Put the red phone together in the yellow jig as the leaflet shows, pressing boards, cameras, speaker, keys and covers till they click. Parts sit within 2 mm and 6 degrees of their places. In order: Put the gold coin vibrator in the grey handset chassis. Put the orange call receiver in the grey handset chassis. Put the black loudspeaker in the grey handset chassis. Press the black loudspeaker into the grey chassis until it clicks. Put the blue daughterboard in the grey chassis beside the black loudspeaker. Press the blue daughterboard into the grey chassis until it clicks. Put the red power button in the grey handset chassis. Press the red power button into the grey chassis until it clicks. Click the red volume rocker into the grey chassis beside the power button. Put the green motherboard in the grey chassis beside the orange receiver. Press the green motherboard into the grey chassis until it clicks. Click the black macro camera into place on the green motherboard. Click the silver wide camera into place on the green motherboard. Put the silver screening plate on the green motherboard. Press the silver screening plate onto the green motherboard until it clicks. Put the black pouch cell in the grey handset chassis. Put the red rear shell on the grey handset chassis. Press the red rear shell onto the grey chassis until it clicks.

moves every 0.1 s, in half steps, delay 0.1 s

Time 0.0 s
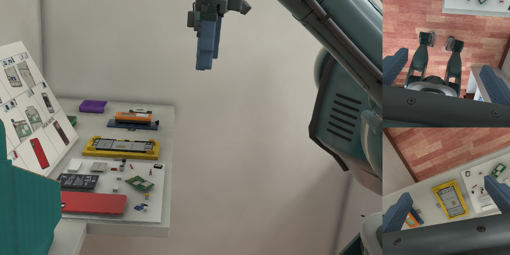C518 R510543493500600500487500401110e577484527 L508529421500600501513499599110e515488347

hold
B500500504
B500501514
B500502527
B501502540
B501503552
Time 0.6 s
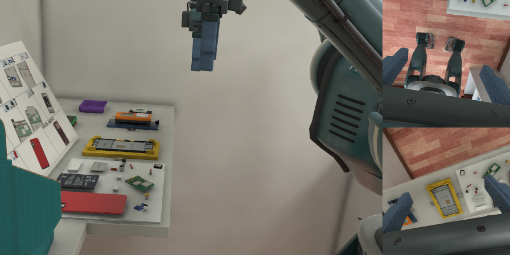C518 R506543488500600500493500400110e573484525 L508529416500600501507499600110e517488344

B501503562
B501504569
B501504573
B501504575
B501504574
